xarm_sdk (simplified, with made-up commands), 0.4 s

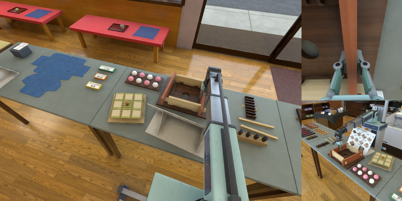R 785 59 59, 0 0 -100, -1 -100 0, 17. Base. Camera 25 194 886, 57 20 -79, 33 -94 0
arm.set_servo_cartesian([785.3, 58.5, 58.9, -180.0, -0.1, -0.7])
arm.set_gripper_position(148)
base.move(0.0, 0.0, 0.0)

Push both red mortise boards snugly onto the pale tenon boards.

arm.set_servo_cartesian([785.3, 58.5, 65.9, -180.0, -0.1, -0.9])
arm.set_gripper_position(235)
base.move(0.0, -0.1, 0.0)
